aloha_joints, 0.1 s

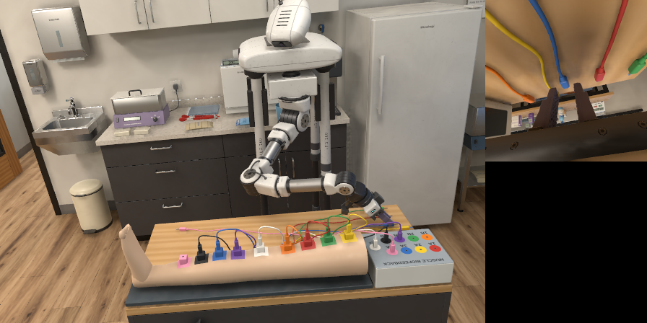R joints 42 66 -88 111 -93 62 153, 677 270 889, -1 68 -73, -100 -1 1, 25. Torso joints 664. Base. Camera 1872 -174 1712, -91 -4 -42, 0 100 -9
[0.740, 1.149, -1.528, 1.944, -1.626, 1.075, 2.671, 0.22, 0.664, 0.000, 0.000, 0.000]

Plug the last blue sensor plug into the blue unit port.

[0.744, 1.137, -1.543, 1.938, -1.637, 1.065, 2.661, 0.22, 0.664, 0.000, 0.000, 0.000]
